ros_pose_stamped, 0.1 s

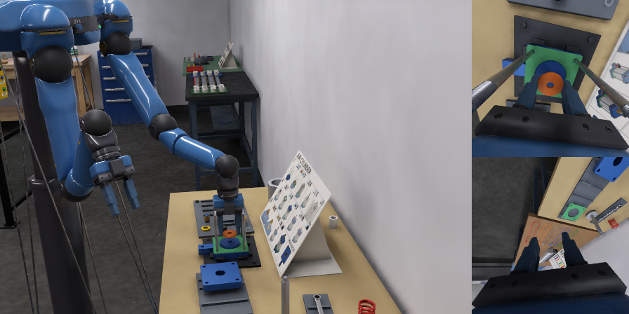R 382 -471 332, 40 -33 -86, 64 77 0, 43. L 550 -84 83, 0 0 -100, 95 30 0, 45. Base. Camera 903 -1527 843, -21 92 -32, 98 21 -3
right_pose: {position: {x: 0.3824, y: -0.4707, z: 0.3319}, orientation: {x: 0.329, y: 0.906, z: -0.089, w: 0.251}}
right_gripper: {position: 0.0433}
left_pose: {position: {x: 0.5504, y: -0.0844, z: 0.0828}, orientation: {x: 0.592, y: 0.806, z: -0.001, w: 0.001}}
left_gripper: {position: 0.0447}
base: {forward: 0.0000, left: 0.0000, turn_left: 0.000}

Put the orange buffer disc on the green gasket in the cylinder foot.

right_pose: {position: {x: 0.3823, y: -0.4706, z: 0.3320}, orientation: {x: 0.329, y: 0.906, z: -0.089, w: 0.251}}
left_pose: {position: {x: 0.5503, y: -0.0838, z: 0.0788}, orientation: {x: 0.592, y: 0.806, z: -0.001, w: 0.001}}
left_gripper: {position: 0.0303}
